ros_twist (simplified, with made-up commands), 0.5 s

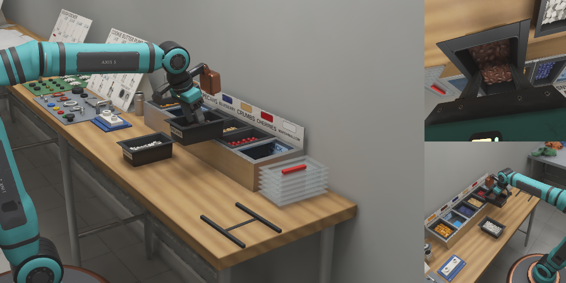R 389 410 169, 18 28 -94, -86 51 -1, 63. Camera 1153 -1058 782, -40 83 -38, 90 43 -1

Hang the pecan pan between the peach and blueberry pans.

twist: {linear: {x: -0.131, y: 0.191, z: -0.002}, angular: {x: 0.00, y: 0.00, z: -0.01}}
gripper: {position: 0.069}
